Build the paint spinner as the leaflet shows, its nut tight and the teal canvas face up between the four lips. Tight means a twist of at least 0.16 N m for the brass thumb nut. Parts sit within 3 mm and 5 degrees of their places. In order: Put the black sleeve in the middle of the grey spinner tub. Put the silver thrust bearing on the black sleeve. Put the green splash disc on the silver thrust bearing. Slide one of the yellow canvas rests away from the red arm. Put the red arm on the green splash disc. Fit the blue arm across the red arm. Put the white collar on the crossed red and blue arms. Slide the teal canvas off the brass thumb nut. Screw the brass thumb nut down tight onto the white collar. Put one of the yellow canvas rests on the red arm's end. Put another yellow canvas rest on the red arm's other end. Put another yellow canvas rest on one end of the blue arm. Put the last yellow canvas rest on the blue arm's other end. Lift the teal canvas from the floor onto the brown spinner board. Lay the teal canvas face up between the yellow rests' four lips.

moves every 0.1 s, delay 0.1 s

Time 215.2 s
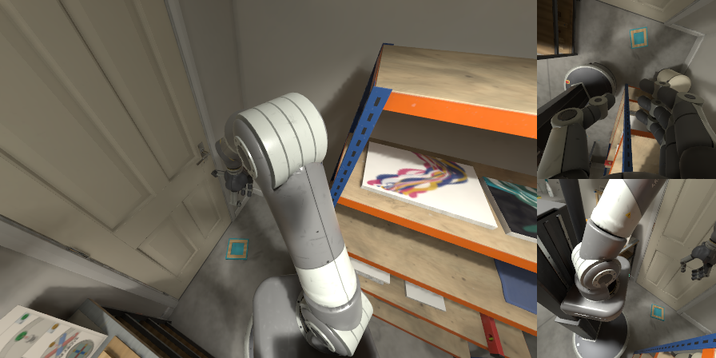C547 R469663374500600500523500597037t500469676i530529678m500529678r470529678e504534302

R501516500e501516499
R501518500e501519499
R500521500e500521500
R500524500e499522501
R500526500e498523502
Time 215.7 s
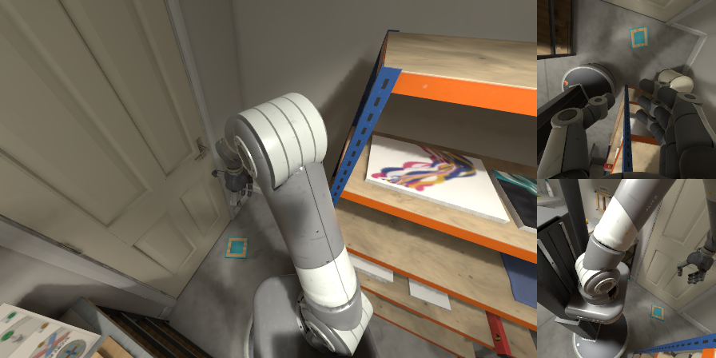C547 R469663374500600500523500597037t500469676i530529678m500529678r470529678e504534302

R500524500e499522501
R500520500e500520500
R500519500e501519500
R500519500e500520500
R500520500e500520500
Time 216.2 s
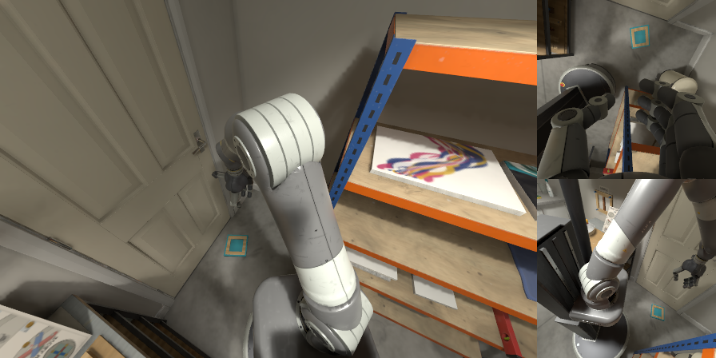C547 R469664374500600500523500597037t500469676i530529678m500529678r470529678e504534303

R500519500e500520499
R500519500e500520500
R500519500e501520500
R500520500e500520500
R500520500e500520500
